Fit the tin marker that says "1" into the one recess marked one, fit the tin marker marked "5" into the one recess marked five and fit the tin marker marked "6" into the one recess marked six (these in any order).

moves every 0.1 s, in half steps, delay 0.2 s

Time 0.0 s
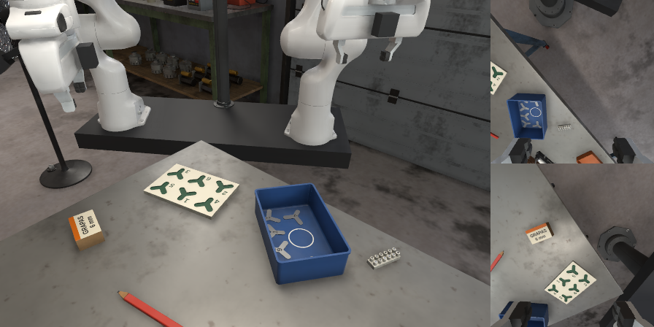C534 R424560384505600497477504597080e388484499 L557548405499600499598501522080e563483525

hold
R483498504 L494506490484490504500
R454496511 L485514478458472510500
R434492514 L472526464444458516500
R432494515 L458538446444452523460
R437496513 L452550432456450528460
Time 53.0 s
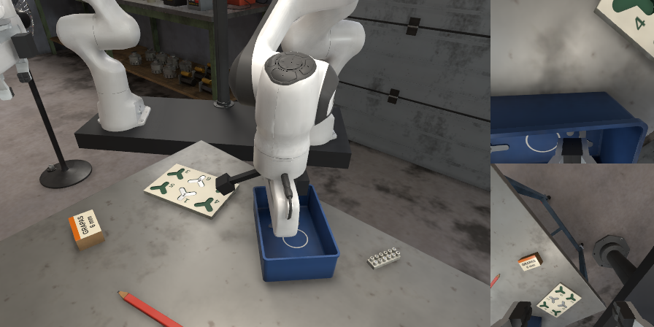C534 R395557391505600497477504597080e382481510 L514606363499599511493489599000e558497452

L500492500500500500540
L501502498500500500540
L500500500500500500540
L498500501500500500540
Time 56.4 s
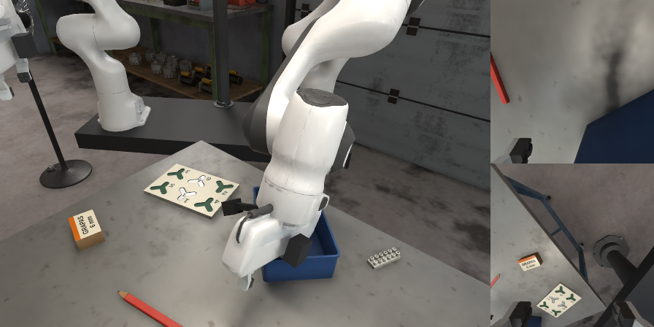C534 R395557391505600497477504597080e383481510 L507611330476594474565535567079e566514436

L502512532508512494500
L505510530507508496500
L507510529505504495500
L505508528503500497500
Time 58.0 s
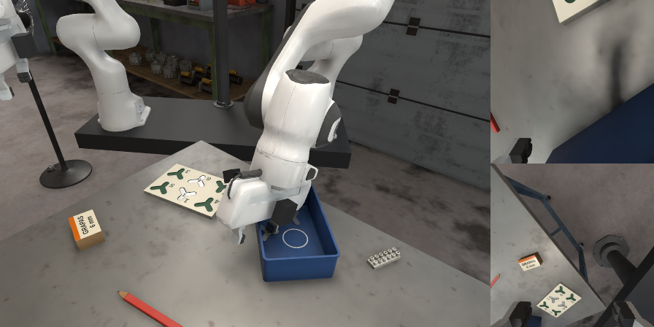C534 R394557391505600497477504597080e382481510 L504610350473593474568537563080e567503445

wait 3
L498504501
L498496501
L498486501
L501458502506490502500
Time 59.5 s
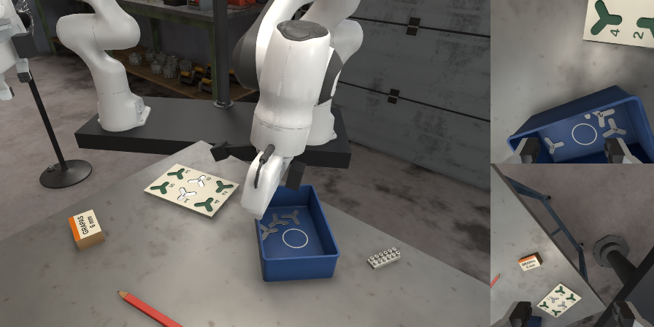C534 R395557391505600497477504597080e382481510 L510597357489599497525506597042e562495455

L513546514521456483500
L508530508513474489500e499516479
L503510503
hold
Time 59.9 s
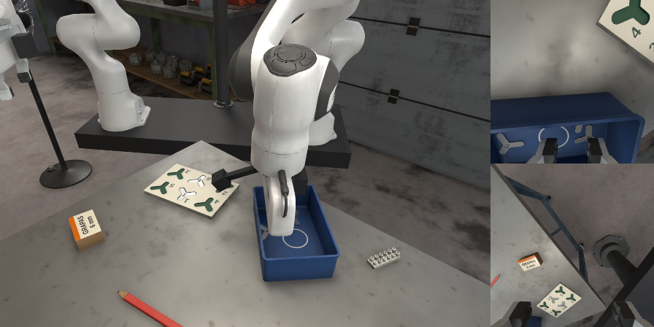C534 R395557391505600497477504597080e383481510 L513605360499599511493489599028e560498450

hold
hold
hold
hold
L506506508500492500505
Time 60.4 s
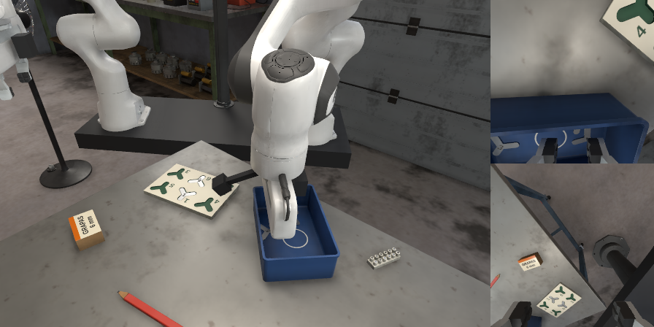C534 R394557391505600497477504597080e382481510 L513605360499599511493489599028e560499450

L512514516501486498500
L516518519502484499500
L514520518502484501500
L515524514500486500500
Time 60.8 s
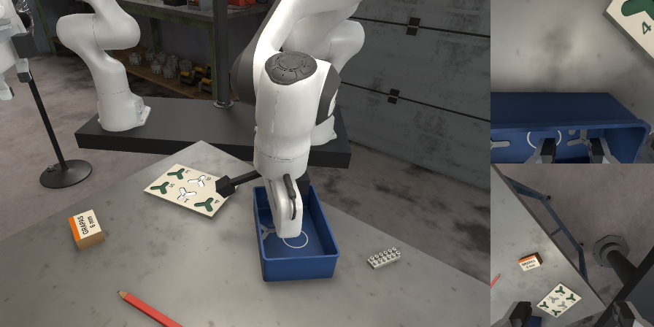C534 R395557391505600497477504597080e382481510 L515607363499599511485489598033e560498451

L511528513501488498500
L504526507
L501518502
L500514500
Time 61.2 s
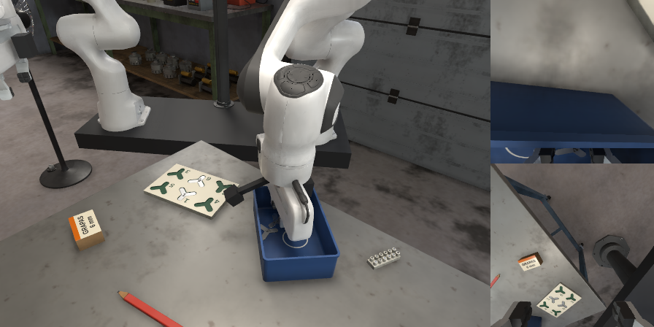C534 R395557391505600497477504597080e382481510 L517613365499599512476488596033e561498450

L500514500
L500514500
L500518500498500499500
hold
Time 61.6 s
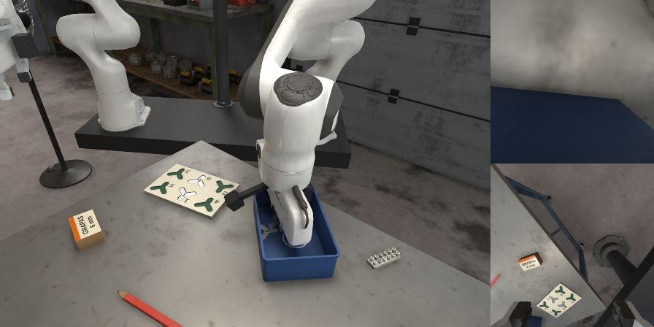C534 R395557391505600497477504597080e383481510 L517615365498599511476488596033e561499449

hold
L500520500
L500520500498502499500
L498518499498506499500
L498518501498510499500
L498518501496510499500
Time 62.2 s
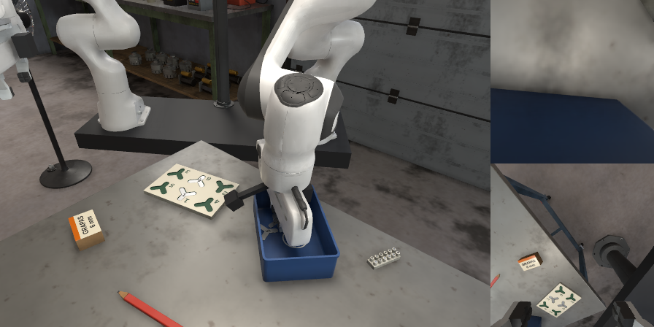C534 R395557391505600497477504597080e382481510 L517615365498599512479488597033e561499449

L499518502499506498500
L499518502498504499500
hold
hold
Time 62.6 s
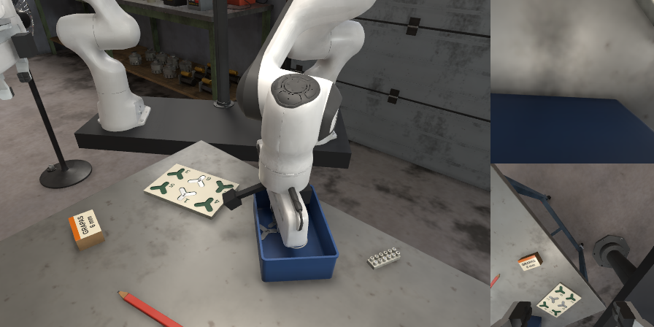C534 R395557391505600497477504597080e383481510 L517615365499599512483488598034e561499449

L499520504501504498500
hold
L499518504498504499500
L499518504494506500500
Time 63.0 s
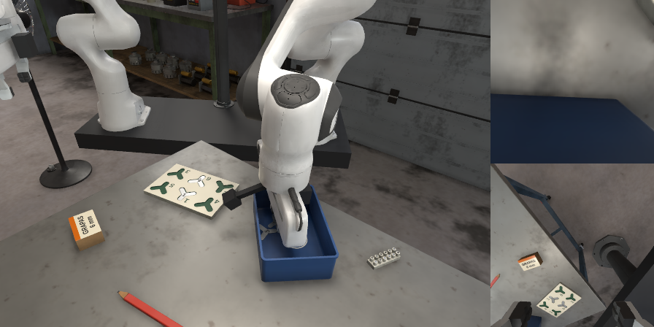C534 R395557391505600497477504597080e383481510 L517615365499599512483488598033e561500448

L498516501492506500500
L498516501490506499500
L498516499488506499500
L499516502488506499484
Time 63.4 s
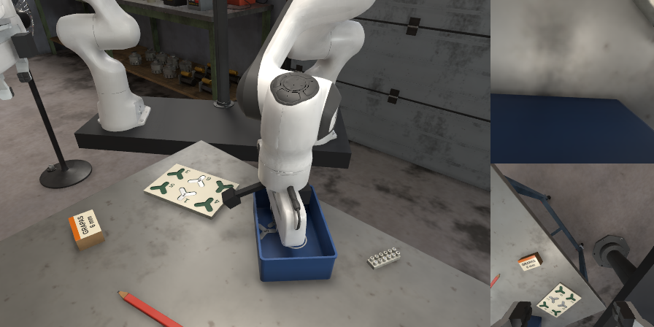C534 R395557391505600497477504597080e382481510 L516615364499600509486491599033e561499449

L499516502
L499518504494504498467
hold
hold
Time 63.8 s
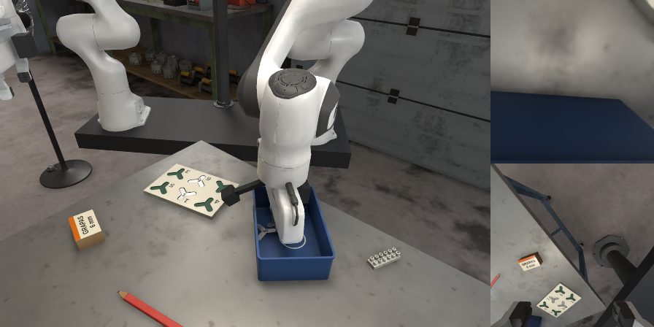C534 R395557391505600497477504597080e382481510 L516614364499600505487495599015e560498450

hold
hold
L501520504500500500500
L502520507502500499500
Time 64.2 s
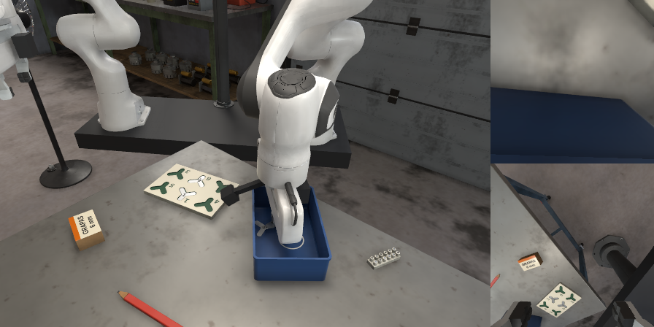C534 R395557391505600497477504597080e383481510 L516614364499600505488495599000e560498450

L513518507501496498500
L521516507498490499500
L521504507498490499500
L512490503498494499517
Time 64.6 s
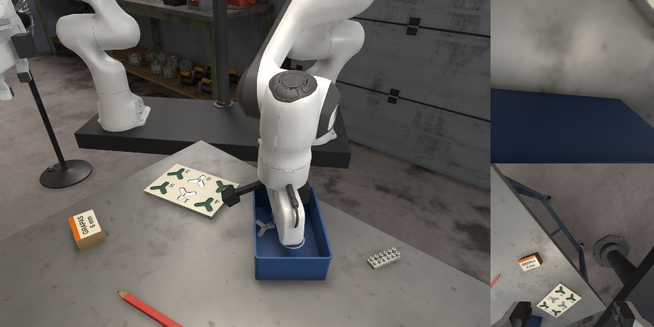C534 R394557391505600497477504597080e383481510 L517614365499600509485491598000e561498450

L499472496498506499500
L490458489500516500500
L486458484502522501500
L486468484504524501500
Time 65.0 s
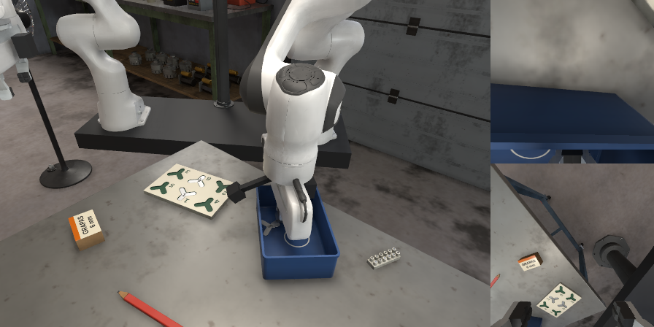C534 R395557391505600497477504597080e382481510 L518609364499600509488491599014e561497452

L492482490502516501500
L497494497
hold
hold
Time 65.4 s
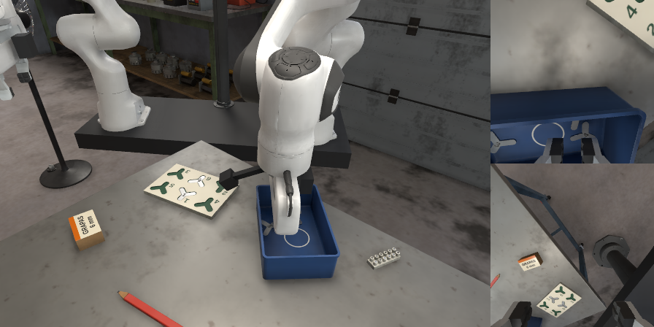C534 R395557391505600497477504597080e383481510 L516605362500599510500490599017e561497452

L500514500502484501500
L501528498504472501500
L501538498504474501500
L501534498502482501500
L498524499500490500500
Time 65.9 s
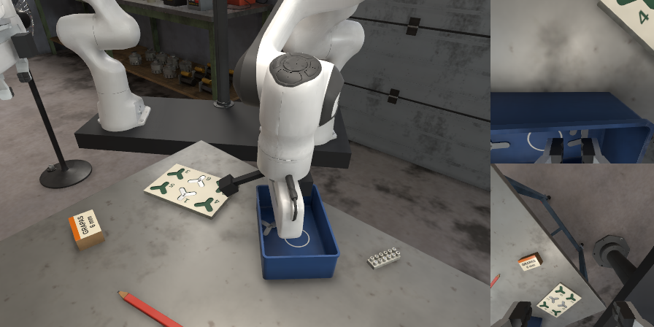C534 R395557391505600497477504597080e382481510 L516609362498599512487488598017e561499449

L500514500
hold
hold
hold
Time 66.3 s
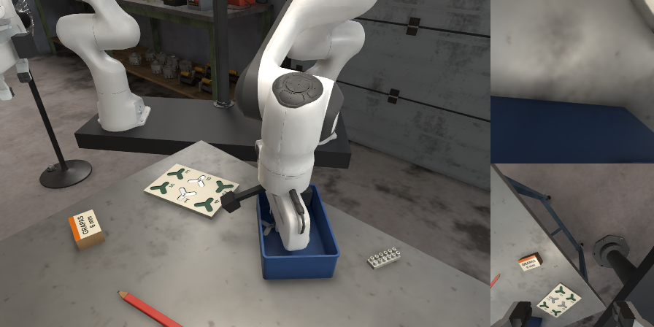C534 R395557391505600497477504597080e383481510 L516614362497599513480487597017e561501447

L500504500
L500508500
L500510500
L500508500
hold
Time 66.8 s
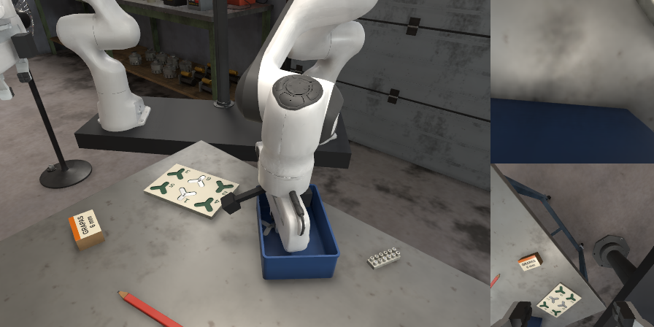C534 R395557391505600497477504597080e383481510 L516615362497599512480487597017e561501447

L500504500
L500504500500500500492
hold
hold
hold
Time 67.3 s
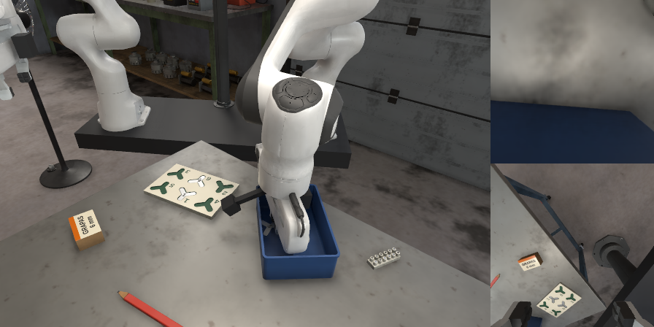C534 R395557391505600497477504597080e383481510 L516615362498599512480488597016e561501447

L500502500500500500497
L500502500500500500497
L500502500502500501497
L500502500502500501497
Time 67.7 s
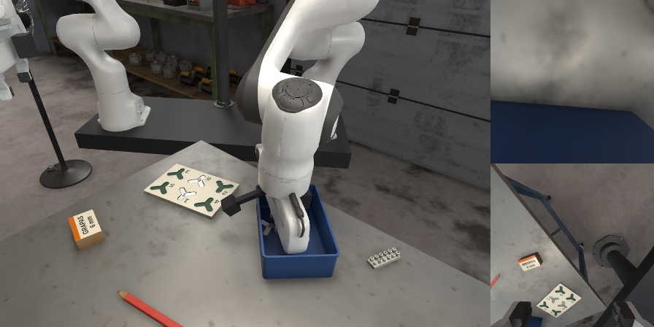C534 R395557391505600497477504597080e383481510 L516615362498599512480488597009e561501447

L500502500500500500497
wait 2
L500496500
L502490501
L504478501
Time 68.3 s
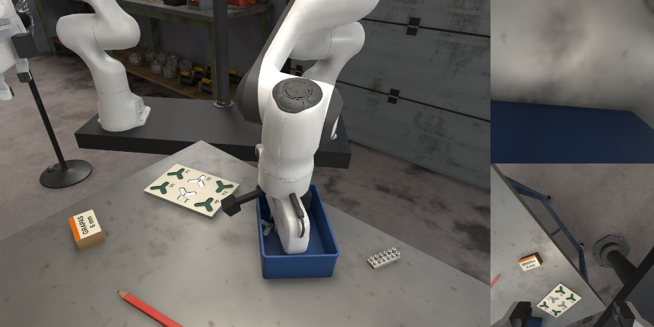C534 R395557391505600497477504597080e383481510 L516615362497599512480488597009e561501447

L506466500
L504444499
L497428503500496500500
L466430518499480498500
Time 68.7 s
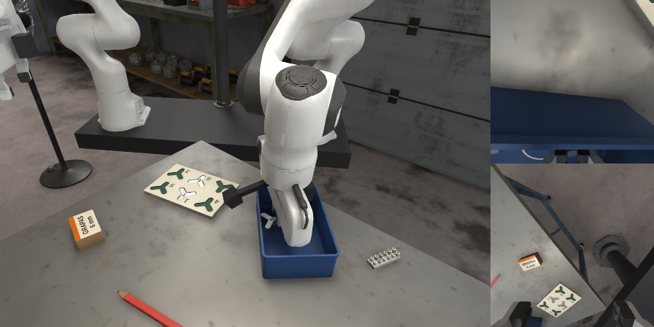C534 R395557391505600497477504597080e382481510 L517608362497599512480488597009e561498451

L436448533497468495500
L414474544497464495500
R500500500 L409492547497464495500
L407504546497468497500
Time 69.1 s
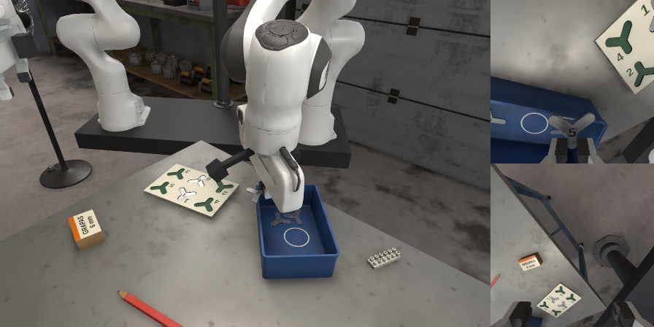C534 R395557391505600497477504597080e383481510 L505596368497600509460490591009e555492459

L405508548497470497500
L407512548497470497500
L407516546496470499500
L409520547496470499500
